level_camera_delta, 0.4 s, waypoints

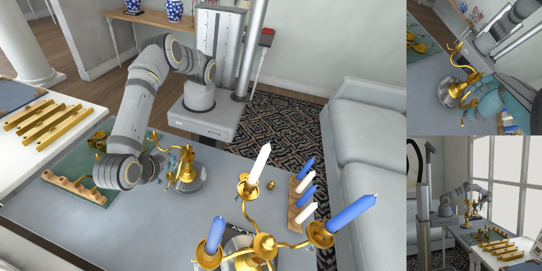R -82 475 317, 11 99 8, 43 -12 90, 38, tips 12 14 105, 20 64 105, 6 64 105. Base. Camera 656, 5 70 71, 100 -7 0

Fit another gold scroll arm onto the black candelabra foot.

R458452537501536501501t500499500i500500500m500500500 B500500500
